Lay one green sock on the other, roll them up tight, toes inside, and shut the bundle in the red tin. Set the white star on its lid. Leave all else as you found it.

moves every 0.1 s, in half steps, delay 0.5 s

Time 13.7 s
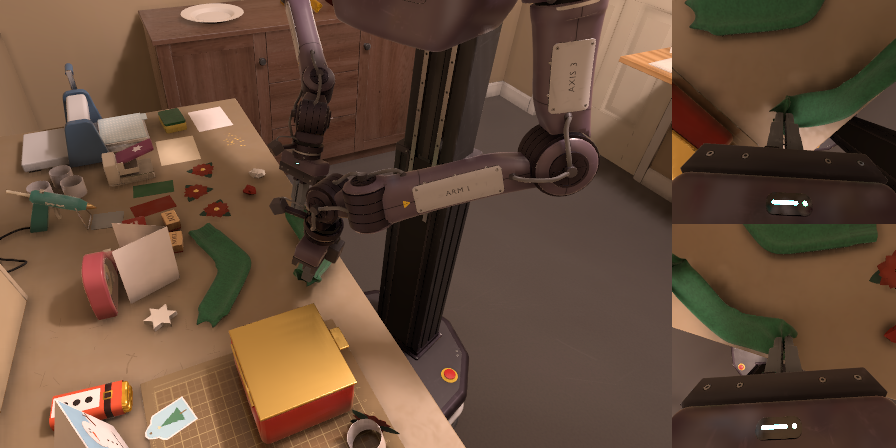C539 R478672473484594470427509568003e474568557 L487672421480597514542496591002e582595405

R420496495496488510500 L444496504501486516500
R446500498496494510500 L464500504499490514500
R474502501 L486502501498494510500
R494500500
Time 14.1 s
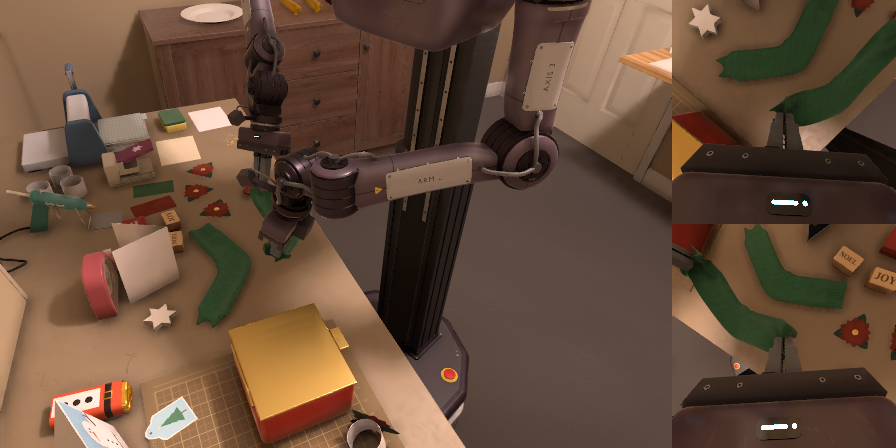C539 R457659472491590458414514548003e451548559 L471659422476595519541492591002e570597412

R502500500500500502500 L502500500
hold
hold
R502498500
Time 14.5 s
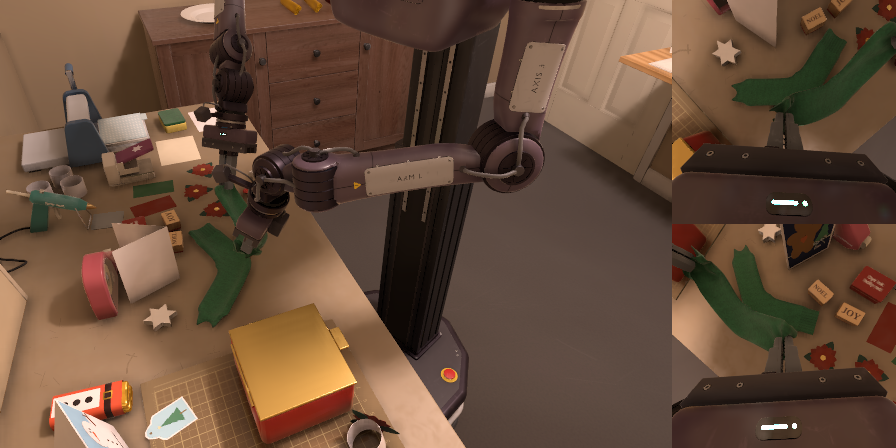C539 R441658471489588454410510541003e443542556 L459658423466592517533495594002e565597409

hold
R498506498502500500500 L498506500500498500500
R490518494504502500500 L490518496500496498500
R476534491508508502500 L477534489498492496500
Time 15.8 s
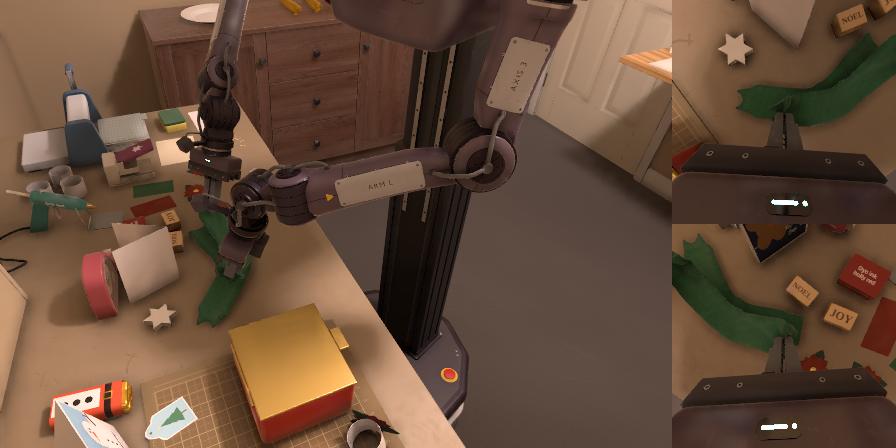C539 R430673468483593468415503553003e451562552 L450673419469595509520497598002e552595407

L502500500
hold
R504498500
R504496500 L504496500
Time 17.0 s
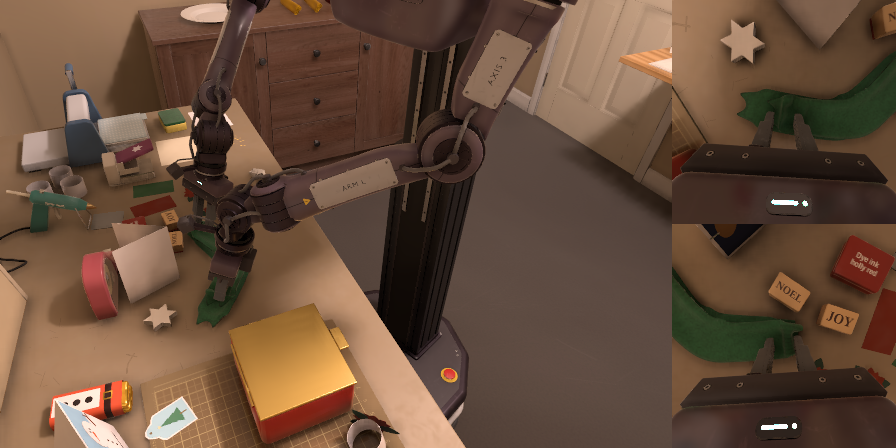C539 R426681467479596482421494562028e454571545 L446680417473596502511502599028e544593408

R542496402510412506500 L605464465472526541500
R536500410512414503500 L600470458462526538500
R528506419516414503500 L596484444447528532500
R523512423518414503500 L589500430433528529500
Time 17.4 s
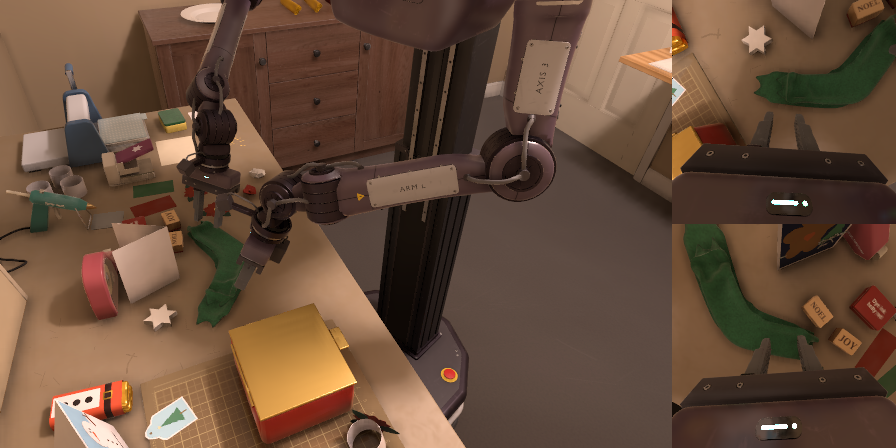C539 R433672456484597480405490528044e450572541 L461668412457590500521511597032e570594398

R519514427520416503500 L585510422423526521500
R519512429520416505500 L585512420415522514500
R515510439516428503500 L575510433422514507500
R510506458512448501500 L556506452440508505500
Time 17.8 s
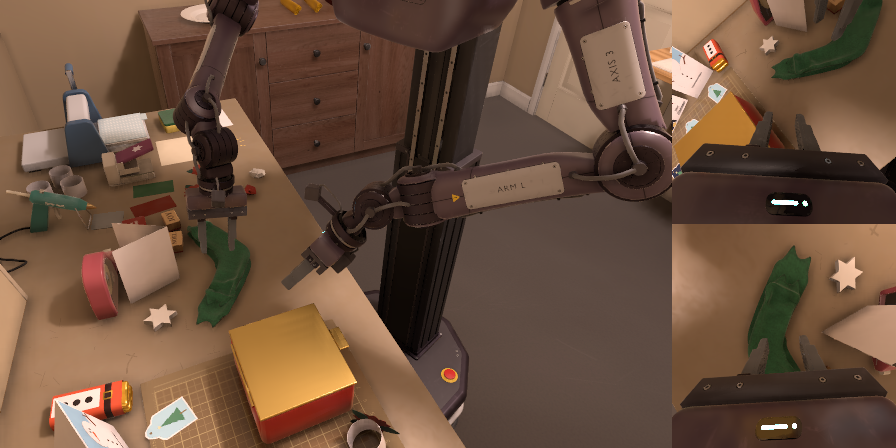C539 R443672434495598480409487461044e446580522 L484661404432573493533539586032e599581384

R507502478506468502500 L531504473462504502500
L514502491
R500500504500498500500
hold
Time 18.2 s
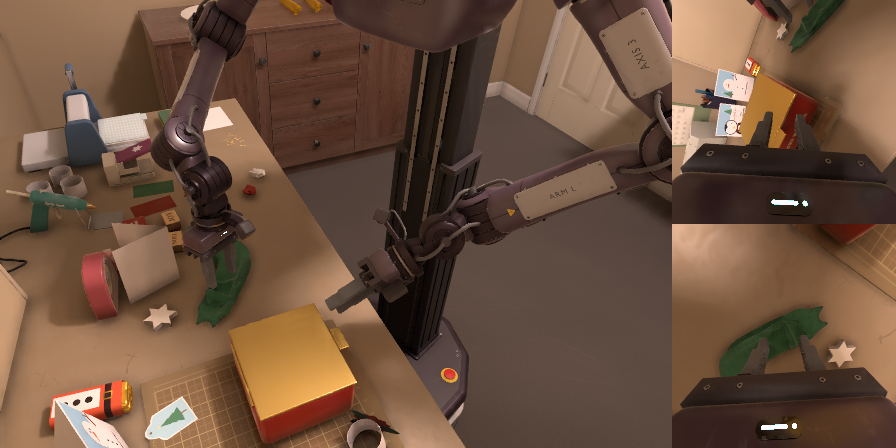C539 R447675417501600494453495412044e443582494 L502662387418552474537581544032e608574383

R500500500
L500498500498500500500
hold
hold
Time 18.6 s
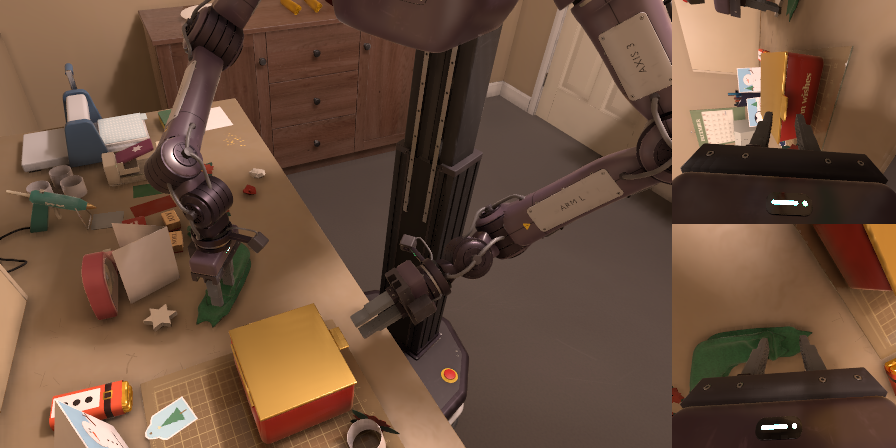C539 R448676410500600500478500402044e444581482 L510663380416541464537591517032e609575386

hold
L500500504
R498498504 L498500504
L498498504
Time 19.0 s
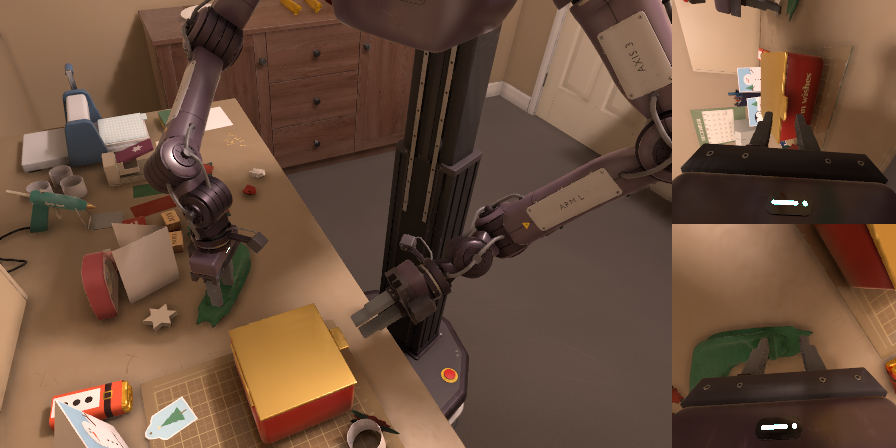C539 R448676410500600500478500402044e444581482 L510663380416541463537591516032e609575386

hold
hold
hold
R496520506500504500500 L478510495500498500500
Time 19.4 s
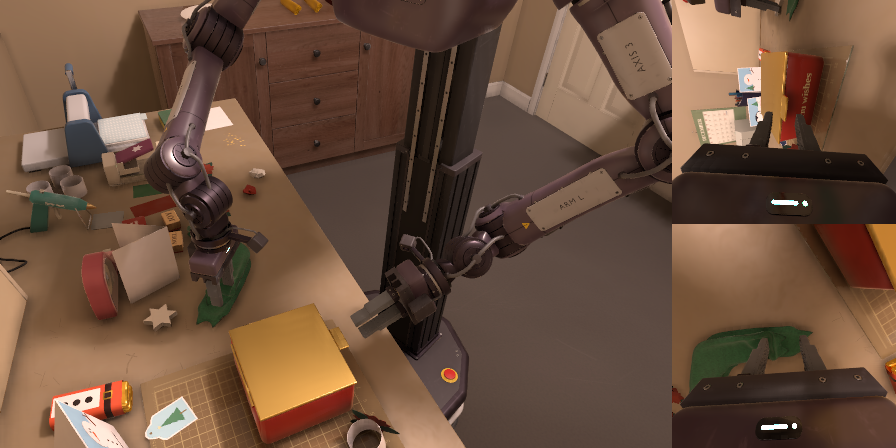C539 R448676410500600500478500402044e444581482 L510663380416540463537591516032e609575386

R490540510500506500500 L457520486
R492542508500504500500 L453514482
R496534504 L463502484
R500530504 L480486491
R502524504498500500460 L494468498e503486480
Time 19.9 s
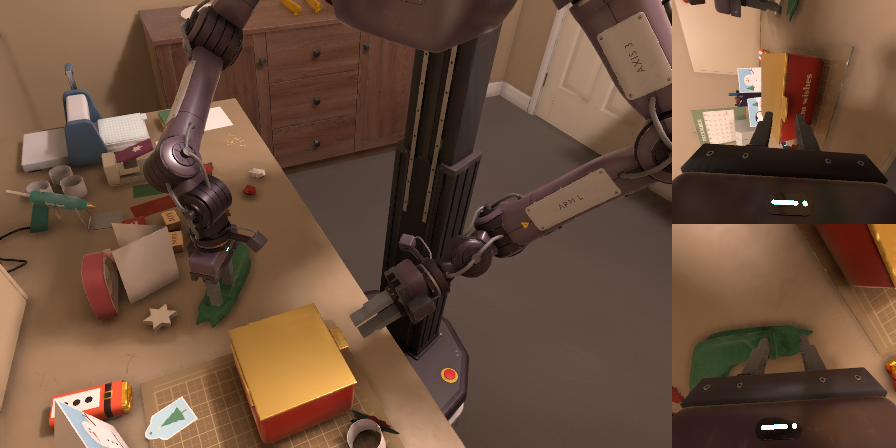C539 R448676410500600500478500402044e444580482 L510663380416540463537591516032e609575386

R505514512498500502460 L496448500
R507514522500502500460 L490432498502500496500
R507514528 L482428493506500490500
R507514524498500500470 L475428489507500486500
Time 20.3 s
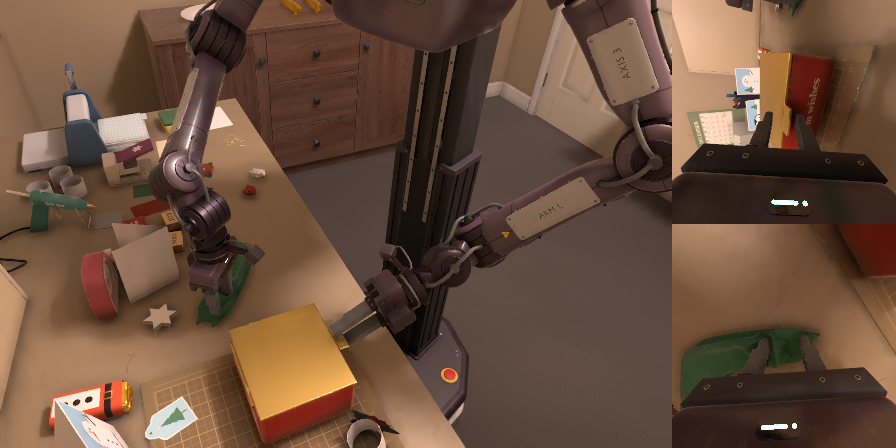C539 R446685411500600501475501403044e446581480 L501666376417540462537591516032e603580387

R503514516 L469432487507500484500
L465436487509500482500
L459440484509500480500
L453444482509500480500
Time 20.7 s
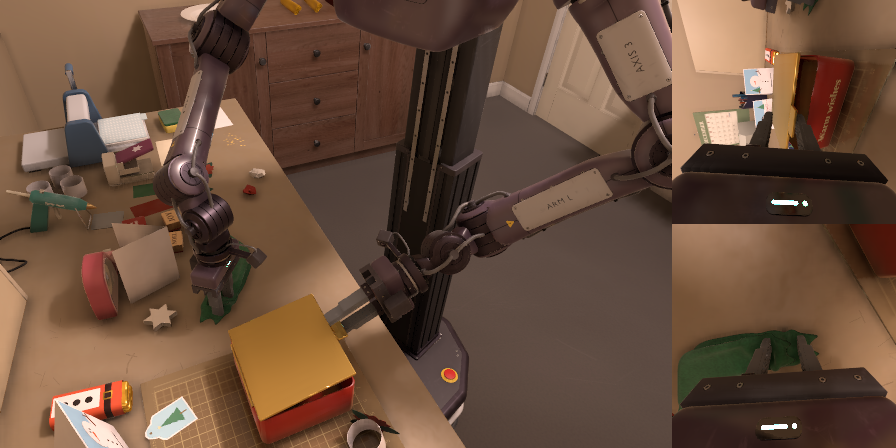C539 R447686413500600501475501403030e446582480 L499655376417542462538591517032e606574382

L449450480509500480500
R500510510 L445456478509500480500
R499492514 L441462477511500479500
R497468518 L439468475511502477500
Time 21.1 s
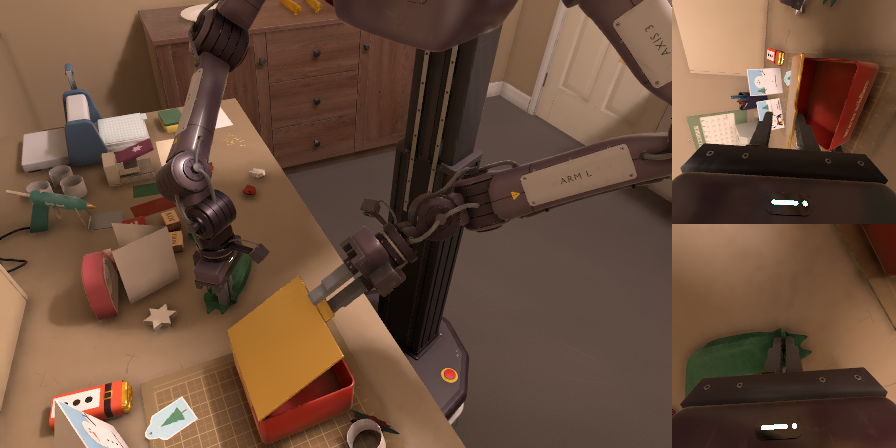C539 R448686415500600500475500403004e446582483 L493640373423554465549584523032e608566374

R497448514 L437476475509502478500
R497442514 L439482475509500480500
R497442514 L439490475509500480500
R497448512 L441496477509500480500
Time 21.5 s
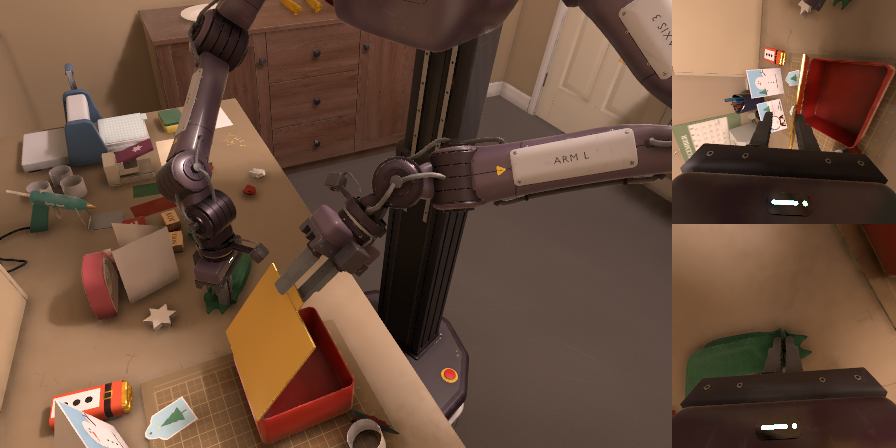C539 R448686415500600500475500403004e445582484 L482630368433568469562574528032e602564368

R498468506 L453498484507502484500
L474494491505502488500
R502498502 L504468502e472490491
R502498502 L527444513
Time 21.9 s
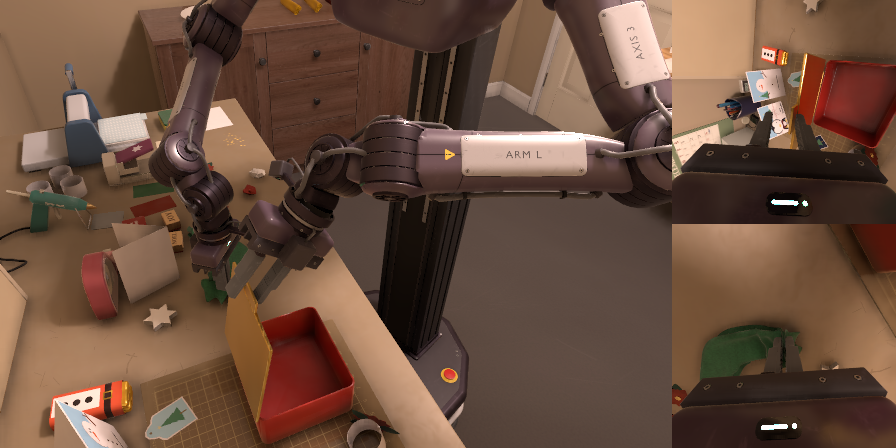C539 R447677418500600500475500403004e442581490 L468624361445579475572561533032e585571365

L526458511
hold
hold
hold
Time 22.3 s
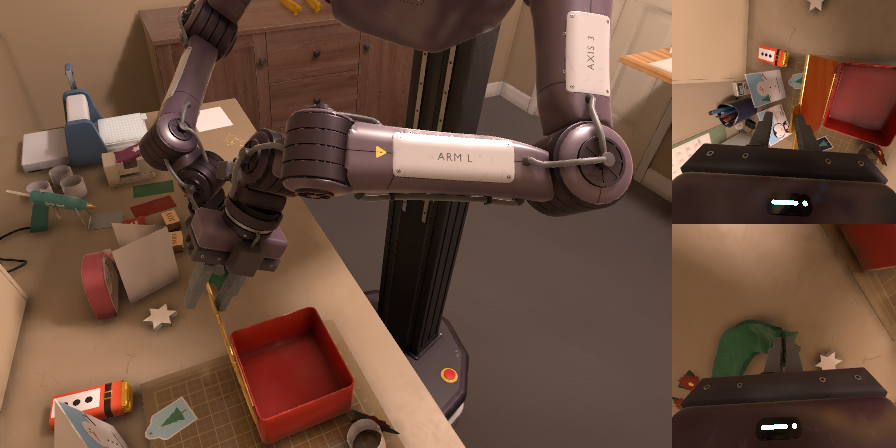C539 R446670419500600500475500403004e440580492 L457623357455587480579549536032e565574365

L500498502
hold
hold
R504498502
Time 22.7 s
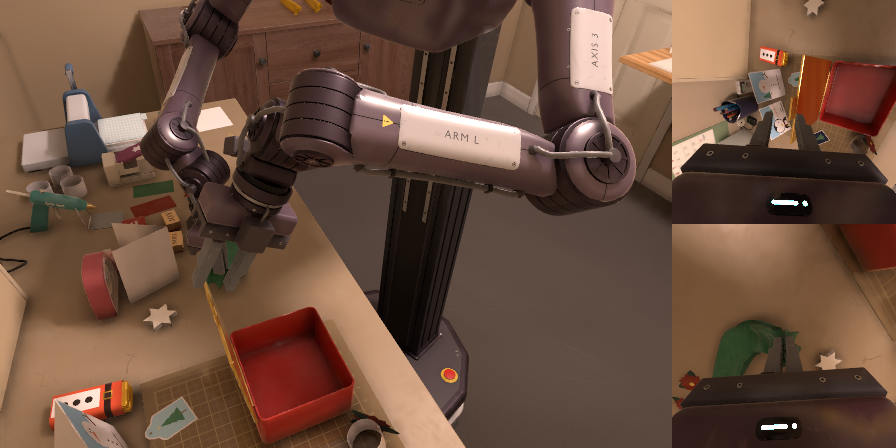C539 R447670420500600500475500403004e440580492 L461615358455587480579549536032e565572364

hold
hold
hold
R498488506496510498500 L502498506504488508532
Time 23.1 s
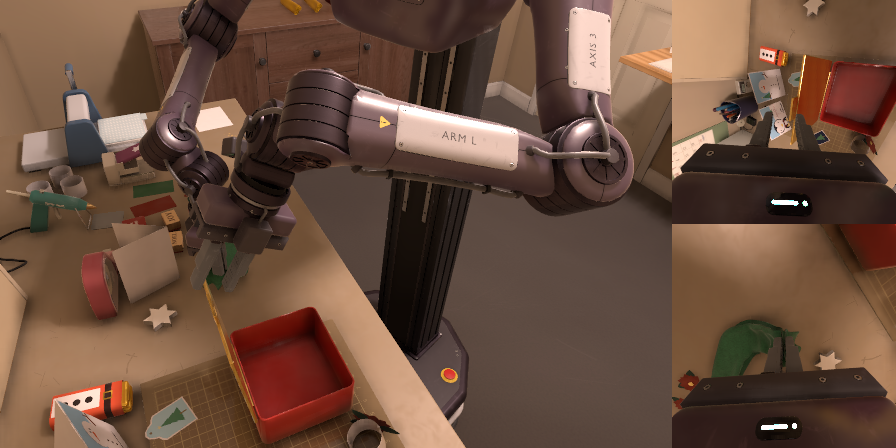C539 R446670419500600500475500403004e440580492 L461615358455587480579549536032e565572364

R496474510492524496500 L503498512513472515500
R495460520488540495500 L503496518521456525500
R493448526484552493500 L503496524530444535500
R489442528482556491500e491486574 L505496526538440540500
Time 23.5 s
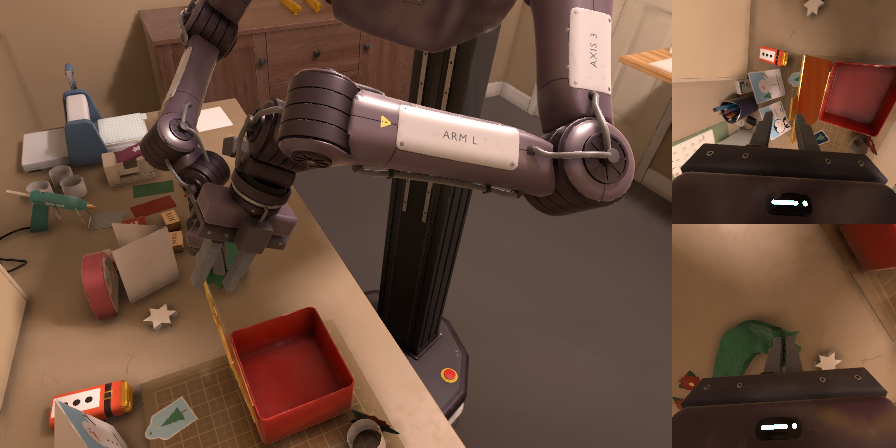C539 R447670419500600500475500403004e440580492 L461615358455587480579549536032e565572364

R489440528481558487500 L505496526542440542500
R489438526483560485500 L503496524544442542500
R489438525483560483500 L503496524548444542500
R489438525483560481500 L503496526552446542500
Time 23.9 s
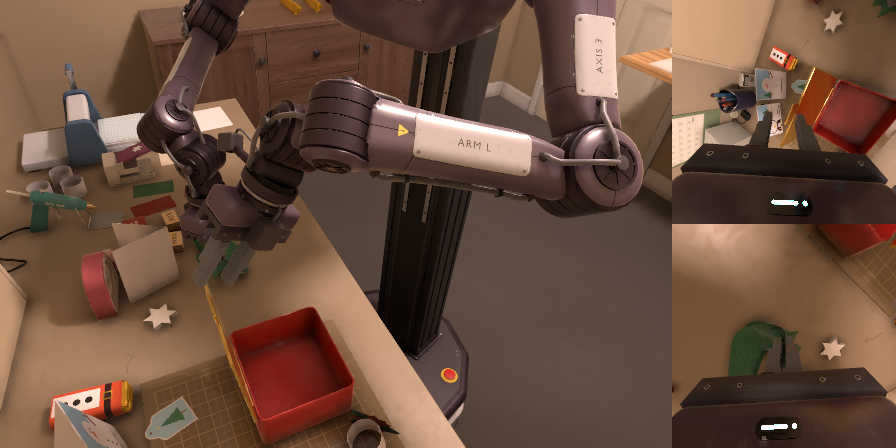C539 R445663422502600493453494412004e439580499 L461615361448583478559553561040e570575367

R489438526483558479500 L503494526554448544500
R489438528483556477500 L505494526556452544500
R491440524483556475500 L505494526560456541500
R493446512485556475500 L505496526562458541500
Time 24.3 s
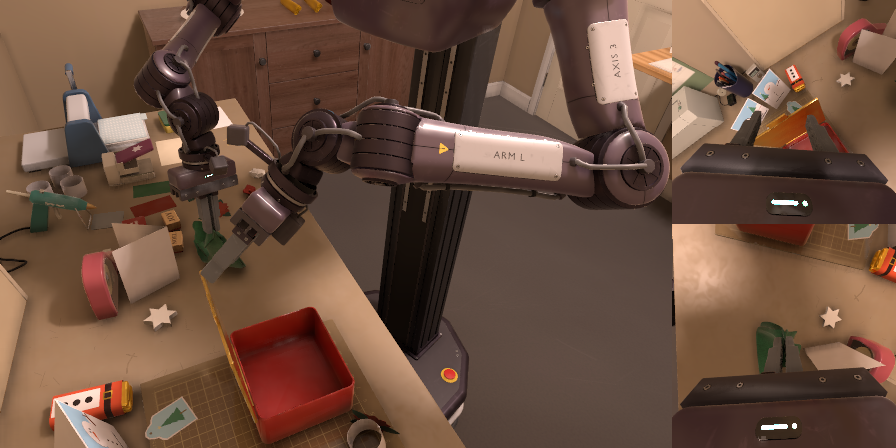C539 R443650428505597477419491442004e438576517 L462615366434572477508537592064e584581375

R492452494489556472500 L503498528564462541500
R495464470491556470500 L501500530566466541500
R498474452493556470500 L501504532568470539500
R499478442495558470500 L499506534568474539500e507506564
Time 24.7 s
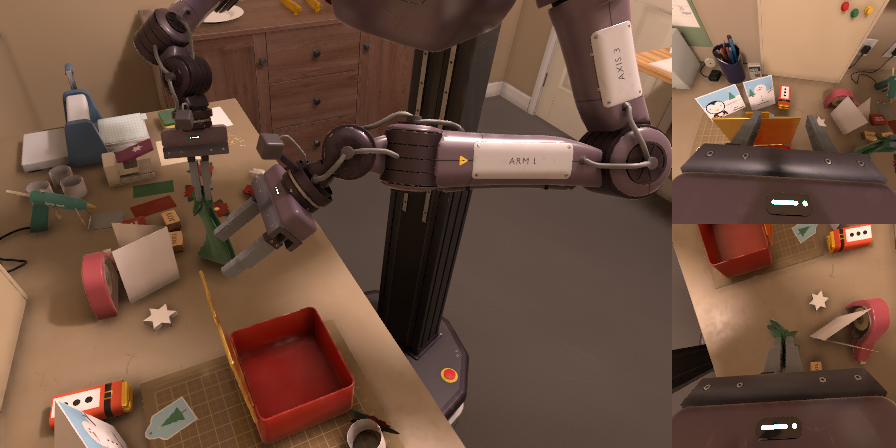C539 R440636434507592462401501484004e439569533 L462614372422558477466491594064e594585388

R501478440497556468500 L500506536570478539500
R501478442495554466500 L500506538572482537500
R501478442495554466500 L500506540574484535500
R499478442495554466500 L500506540574488533500
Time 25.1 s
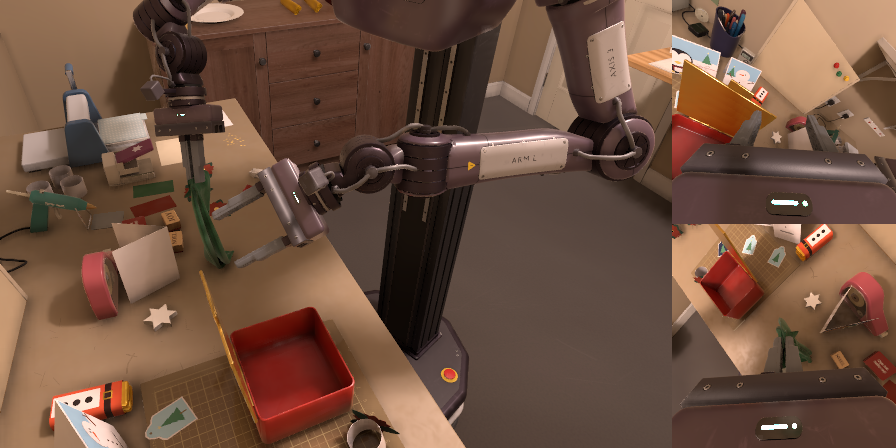C539 R438627430508587451406523525004e441565539 L462614378412544479454437562064e599589405

R499478442495554466500 L502506538575492533500
R501478442494552464500 L502506538577496533500
R502480444493548466500 L500506536577498531500
R500484458495538474500 L489506532571500527500
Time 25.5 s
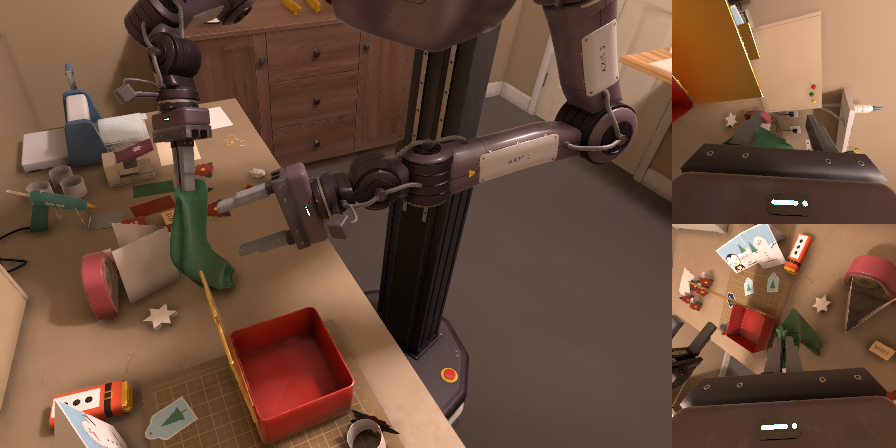C539 R438622417507583445433545559004e443574530 L462615386405527484471405511064e600590420

R501488474497524482500 L477504527559502521500
R501494488498512490500 L453502516537502514500
R502496496 L432500505516502507500
L428498499506502502500
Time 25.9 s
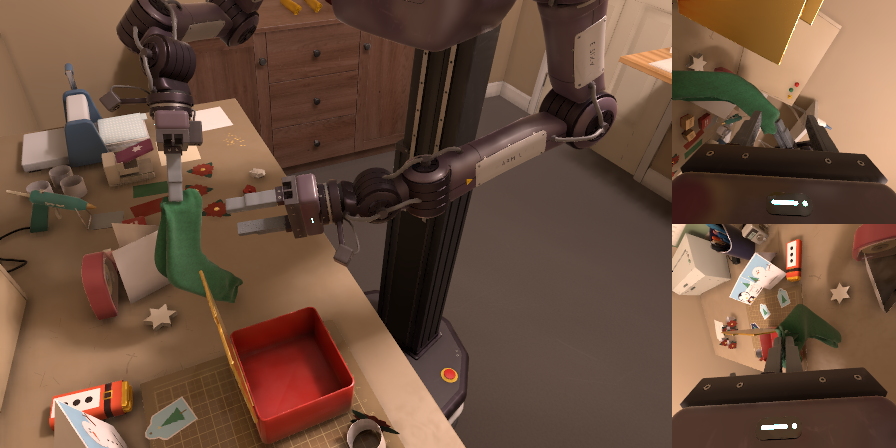C539 R437618404505579439475560576004e446582518 L462617395401511490495412453064e598590431

L438498497
L460498498
R504498502 L478498499498500500460
L492498500498500500460
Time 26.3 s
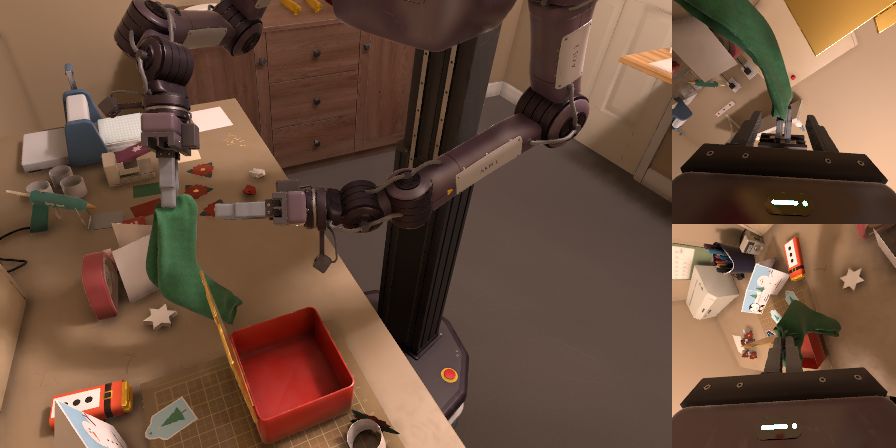C539 R437616399505577437495564577004e449585513 L454618399400500493505435424064e590592436

L500498500500500500460
hold
L504500498500500500460
L504500500500500500460
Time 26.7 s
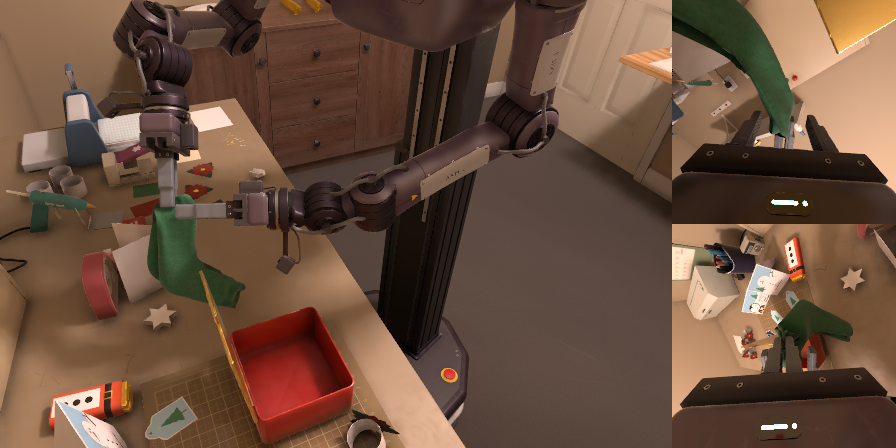C539 R437616399505577437494564577004e449585513 L441618399400500493505437423064e578595433

hold
hold
hold
L502500504
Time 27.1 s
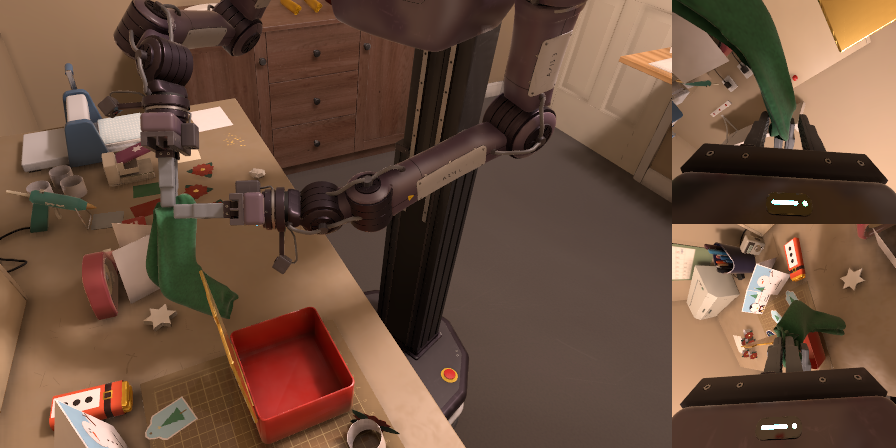C539 R437616399505577437494564577004e449585513 L440618399400500493505436423034e576596433

hold
hold
hold
hold
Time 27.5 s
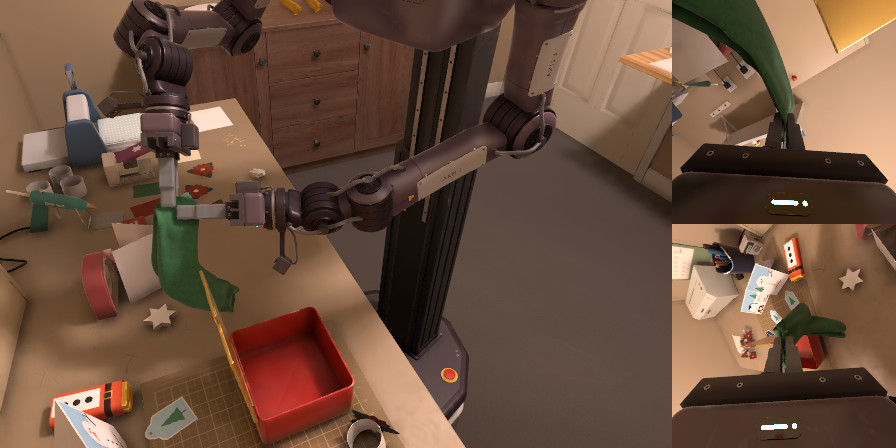C539 R437616399505577437494563577004e449585513 L440618398400500493505436423005e576596433

hold
hold
hold
hold
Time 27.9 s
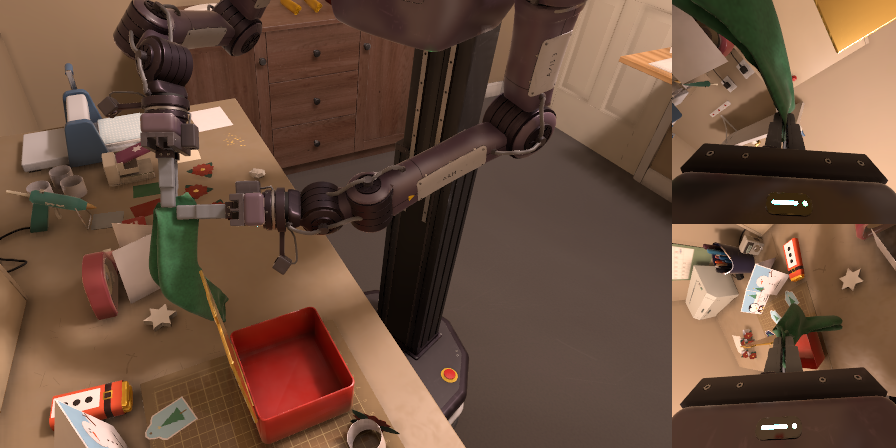C539 R437616399505577437494563577004e449585513 L440618398400500493505436423005e576596433

hold
hold
hold
hold
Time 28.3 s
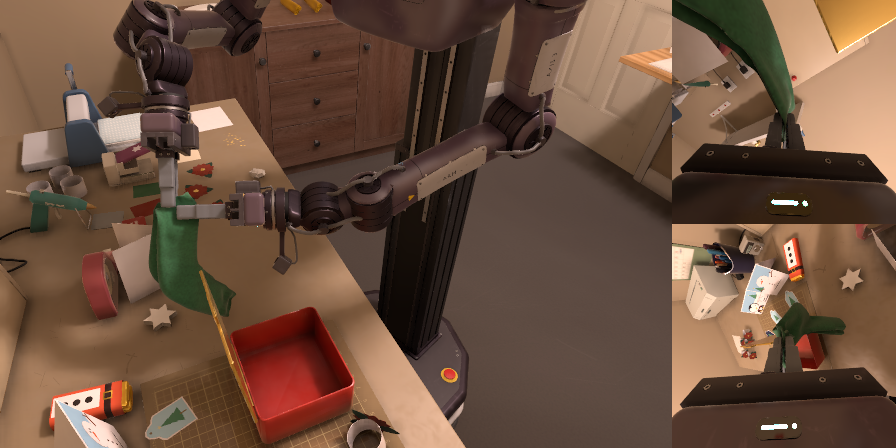C539 R437616399505577437494563577004e449585513 L440618398400500493506436423005e576596433

hold
hold
hold
hold
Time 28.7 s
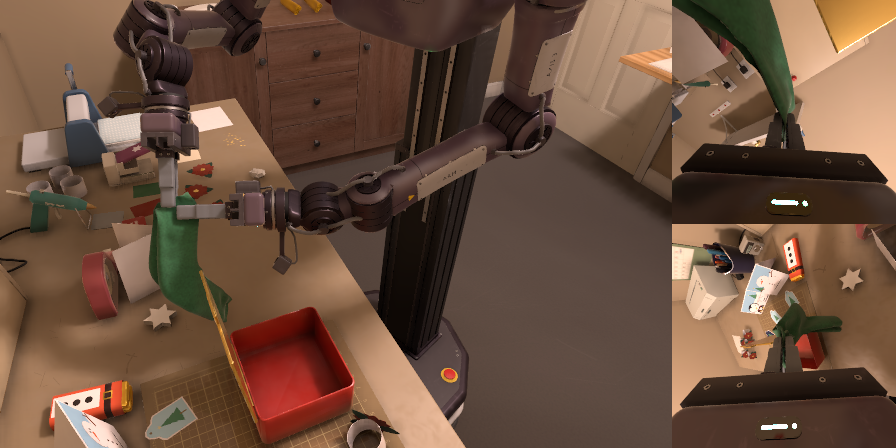C539 R437616399505577437494563577004e449585513 L440618398400500493506436423005e576596433

hold
hold
hold
hold
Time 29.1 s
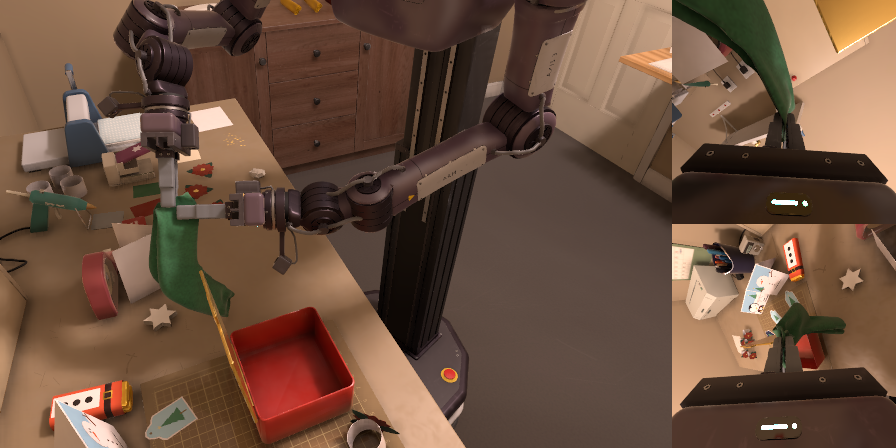C539 R437616399505577437494563577004e449585513 L440618398400500493506436423005e576596433

hold
hold
hold
hold
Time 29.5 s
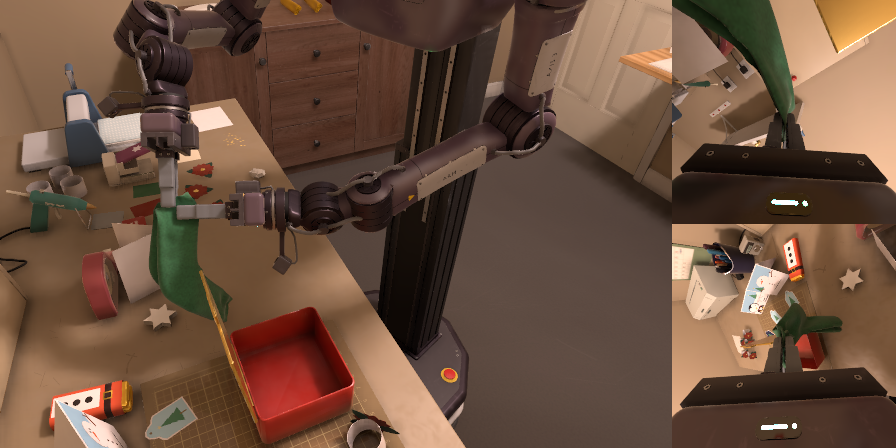C539 R437616399505577437494563577004e449585513 L440618398400500493506436423005e576596433

hold
hold
hold
hold
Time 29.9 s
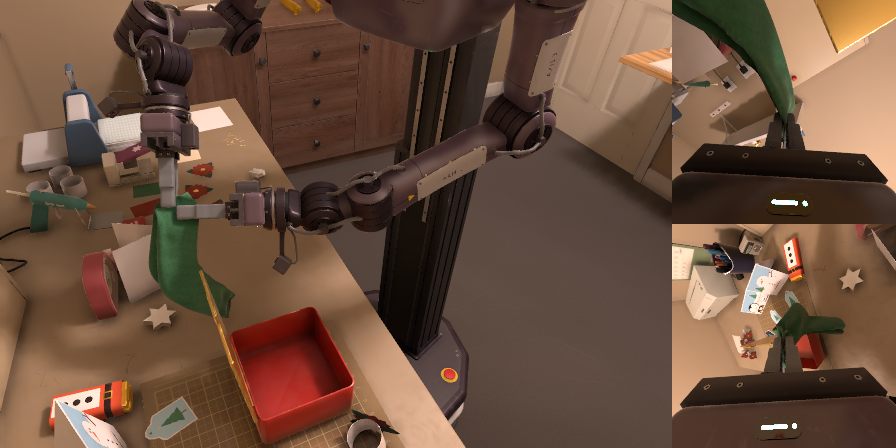C539 R437616399505577437494563577004e449585513 L440618398400500493506436423005e576596433

hold
hold
hold
hold
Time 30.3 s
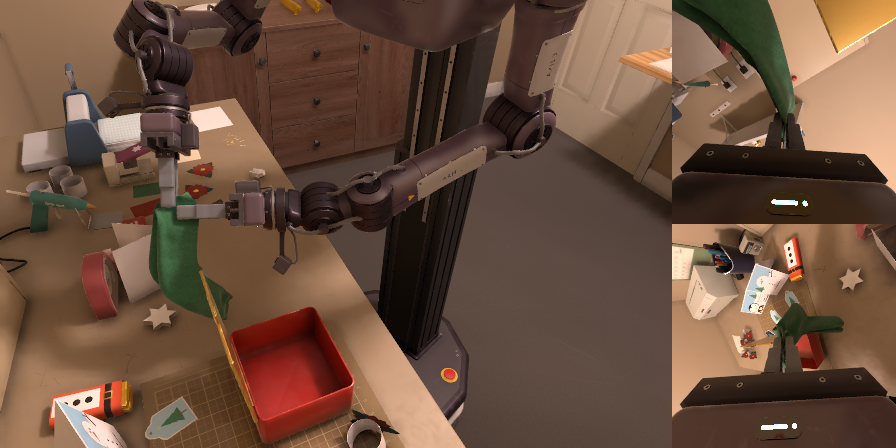C539 R437616399505577437494563577004e449585513 L440618398400500493506436423005e576596433

hold
hold
hold
hold
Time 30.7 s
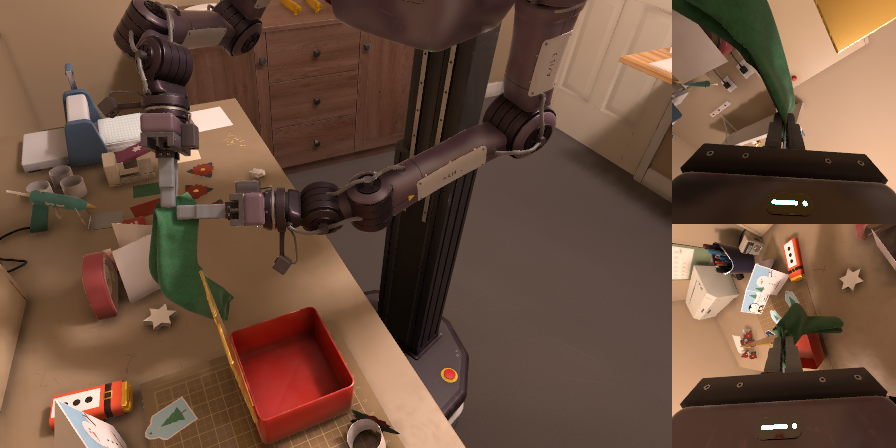C539 R437616399505577437494563577004e449585513 L440618398400500493506436423005e576596433

hold
hold
hold
hold
hold
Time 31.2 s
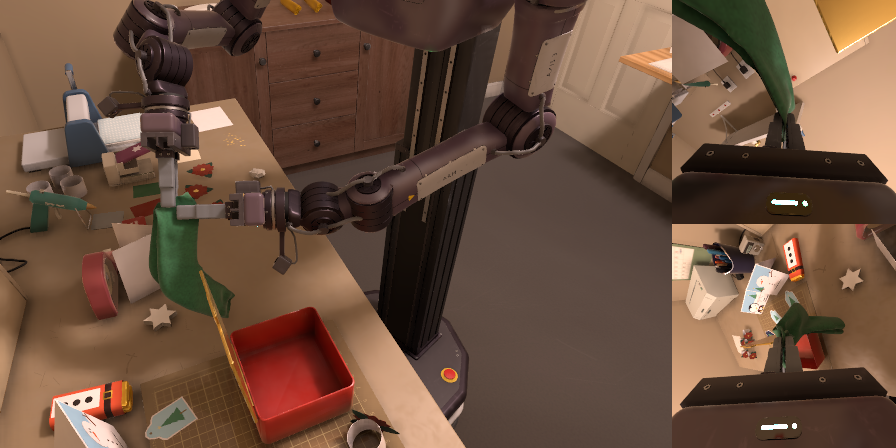C539 R437616399505577437494563577004e449585513 L440618398400500493506436423005e576596433

hold
hold
hold
hold
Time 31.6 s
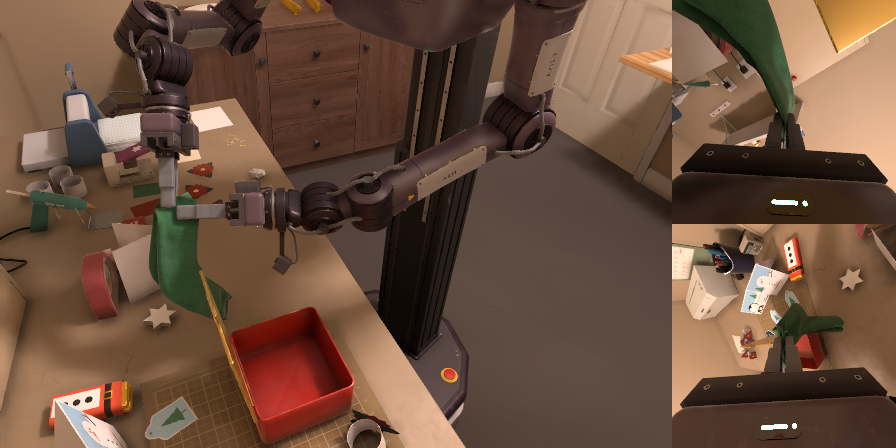C539 R437616399505577437494563577004e449585513 L440618398400500493506436423005e576596433

hold
hold
hold
hold
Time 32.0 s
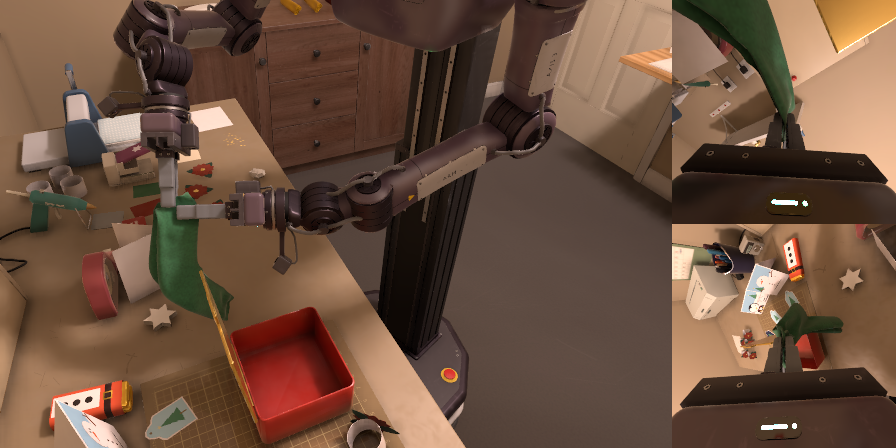C539 R437616399505577437494563577004e449585513 L440618398400500493506436423005e576596433

hold
hold
hold
hold
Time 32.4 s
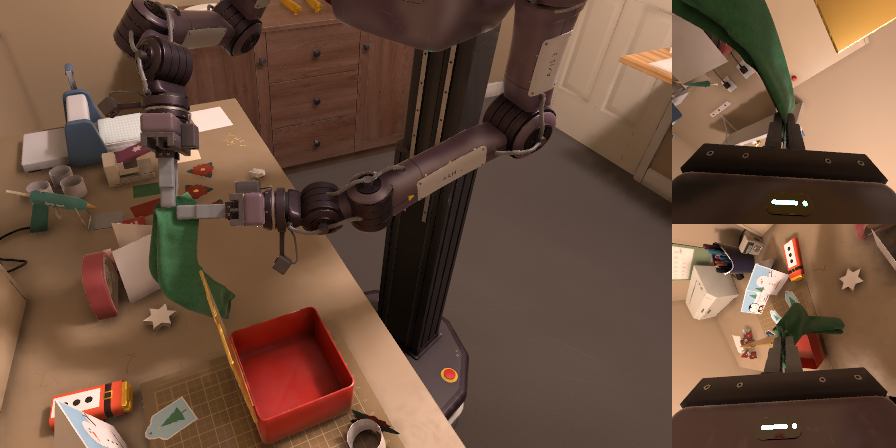C539 R437616399505577437494563577004e449585513 L440618398400500493506436423005e576596433

hold
R504496498500502500522
hold
R504496498498500500500
